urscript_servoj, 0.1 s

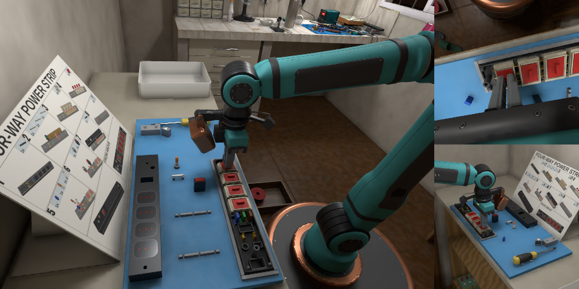R joints 4 -16 119 0 77 -10, 487 -26 57, 0 0 -100, -12 99 0, 5. Camera 601 490 514, -12 -78 -61, -99 9 9
servoj([0.0624, -0.2742, 2.0793, 0.0030, 1.3391, -0.1811])
rq_move(244)

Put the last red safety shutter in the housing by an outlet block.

servoj([0.0609, -0.2734, 2.0868, 0.0037, 1.3309, -0.1813])
rq_move(255)
